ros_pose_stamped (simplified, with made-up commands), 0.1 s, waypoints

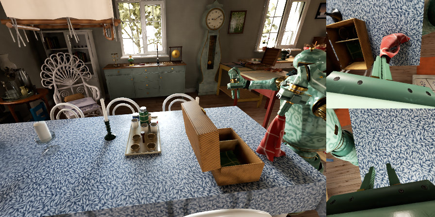R 469 -211 178, -12 44 -89, 96 27 0, 31. L 389 288 295, 22 -2 -97, -97 12 -22, 1. Base. Camera 857 1073 683, 16 -88 -44, -99 -17 -3
right_pose: {position: {x: 0.4694, y: -0.2107, z: 0.1779}, orientation: {x: -0.587, y: -0.775, z: -0.144, w: 0.186}}
right_gripper: {position: 0.0309}
left_pose: {position: {x: 0.3890, y: 0.2885, z: 0.2954}, orientation: {x: -0.660, y: 0.743, z: -0.082, w: 0.078}}
left_gripper: {position: 0.0013}
base: {forward: 0.0000, left: 0.0000, turn_left: 0.000}

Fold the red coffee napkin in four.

right_pose: {position: {x: 0.4695, y: -0.2111, z: 0.1783}, orientation: {x: -0.587, y: -0.775, z: -0.144, w: 0.186}}
left_pose: {position: {x: 0.3970, y: 0.2686, z: 0.3162}, orientation: {x: -0.675, y: 0.727, z: -0.091, w: 0.087}}
left_gripper: {position: 0.0000}
